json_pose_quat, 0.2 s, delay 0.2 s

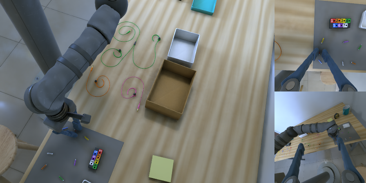R 420 -86 389, 46 66 -59, 65 -71 -28, 124. L 610 12 24, 12 9 -99, 61 -79 0, 13. Camera 899 68 829, -37 24 -90, 44 89 6
{"right": {"position": [0.420, -0.086, 0.389], "rotation": [0.275, -0.852, -0.267, -0.356], "gripper": 0.124}, "left": {"position": [0.610, 0.012, 0.024], "rotation": [0.023, -0.944, -0.320, -0.072], "gripper": 0.013}}

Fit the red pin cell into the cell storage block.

{"left": {"rotation": [0.025, -0.945, -0.319, -0.073], "gripper": 0.000}}
